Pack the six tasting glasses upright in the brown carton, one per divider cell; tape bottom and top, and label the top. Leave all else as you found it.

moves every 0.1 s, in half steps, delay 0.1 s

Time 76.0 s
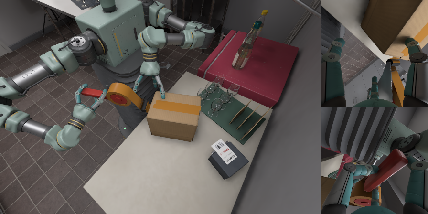C556 R417629362532498595505400496065t500502631i548535646m451533647e344593328 L479638370495589454574473439142t500582646i571459647m429459646e545603424

R501496501498500496500
hold
hold
R510496509493498496500
R520494513487496496500
R526494513 Lt500484505
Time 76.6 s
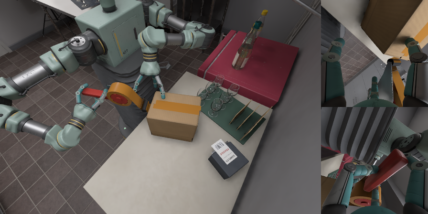C556 R418629362531499595505400498065t500502631i548535646m451533647e344593328 L479638370495589454574473439142t500582646i571459647m429459646e545603424

R523494507
R517496502
R514496499
hold
hold
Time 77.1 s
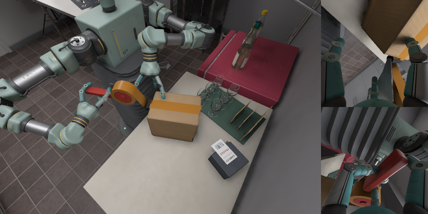C556 R422629363530503595505400501064t500502631i548535646m451531647e346594326 L479638370495589455575473439142t500583646i571459647m429459646e545603424

hold
hold
R504508501
R504520501
R504530501
R504532501 Lt500483505
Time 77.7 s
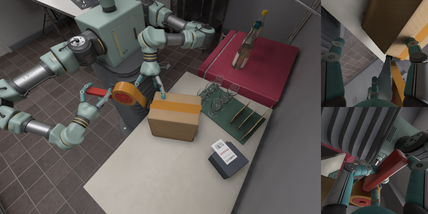C556 R422630363530503595505400501064t500502631i548536646m451531647e347594325 L479638370495589455575473439142t500583646i571459647m429459646e545603424

R504528501
R506516500499498499500
R513476498499498516500
R524430497502498534500
R539396495504498549500
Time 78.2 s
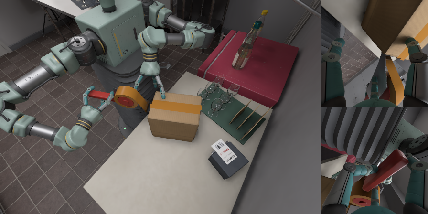C556 R422635363529503596508400501064t500501632i547537646m450530647e349595323 L479638370495589455575473439142t500583646i571459647m429459646e545603424

R551380492508500556500 Lt500482505
R563380490510500560500
R573384488511500559500
R576398488511500553500
R576414488511500548500
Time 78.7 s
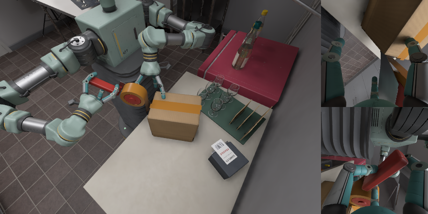C556 R433613360526509596549413495063t500501632i547537646m450529647e351593321 L480638370495589454575473439142t500583646i571459647m429459646e545603424

R570430491509500541500 Lt500483505
R565442491507500534500
R555454493506502527500
R546466493505502521500
R532478497502502513500
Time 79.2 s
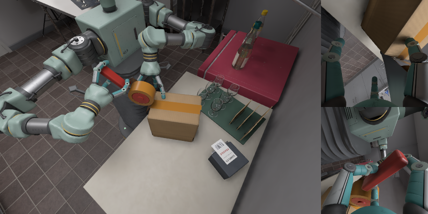C556 R447599358523511597574434490063t500501632i546537646m450529647e365593312 L480638370495589454575473439142t500582646i571459647m429459646e545603424

hold
hold
hold
hold
R473500503499498489500
R444504503496498483500
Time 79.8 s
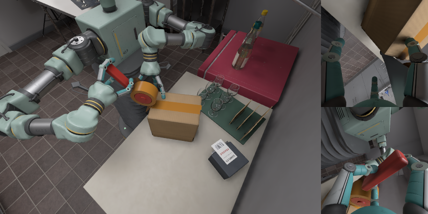C556 R451596357523511597579440488063t500501632i546538646m450529647e368593310 L479638370495589454575473439142t500583646i571459647m429459646e545603424

R419506503493500481500
R411508500488500481500
R424510485472498486500
R443512470454496491500 Lt500483505
R462514455440496494500
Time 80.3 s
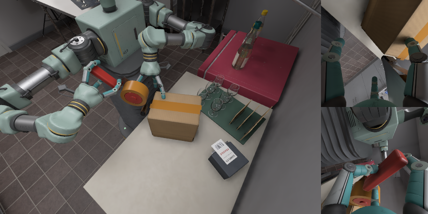C556 R437599356523515596573432492064t500501631i547536646m450531647e355592318 L479638370495589454575473439142t500583646i571459647m429459646e545603424

R473518446435496498500
R480528436432494498500
R483540423433492499500
R490554410438490497500
R496564400445490498500
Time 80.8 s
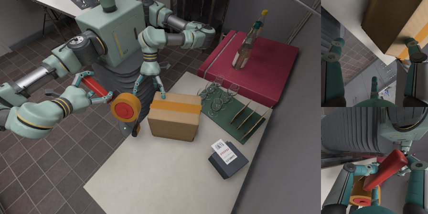C556 R430605344520555581572436525064t500501631i547535646m450531647e354591319 L479638370495589454575473439142t500583646i571459647m429459646e545603424

R500572395449488500500
R502574394452488500500
R500576395452486500500
R500578395452486500500
R500578395452486500500
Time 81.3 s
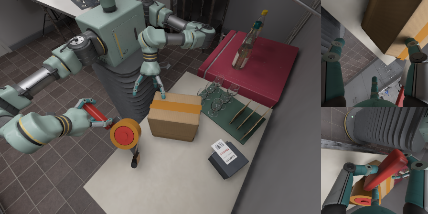C556 R429621321514580558570450552063t500502631i548534646m451532647e359591315 L479638370495589454575473439142t500583646i571459647m429459646e545603424

R500578395453486498500
R500578395452486497500
R500578395452486497500
R500576395452488497500
R500576395453488498500
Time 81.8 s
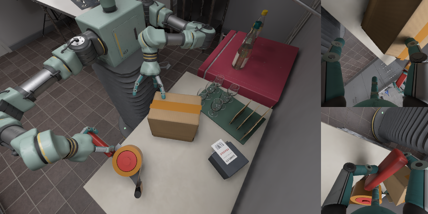C556 R429639298508595531564471572063t500502631i548533646m452533647e363593313 L479638370495589454575473439142t500583646i571459647m429459646e545603424

R500576395453488498500e512504492
R501578398453488498500e514506491
R501586412459490498500e514506494 Lt500483506e502520504
R502594432466492496500
R501602457477494495500
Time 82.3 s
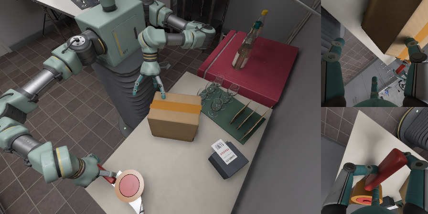C556 R429657276505600501557497582063t500502631i549532646m453534647e366594312 L479638370495589455575473439142t500583647i571459647m429459646e545603424

R502600480 Lt500483505
R501574496
hold
R500508503 Lt500484505
hold
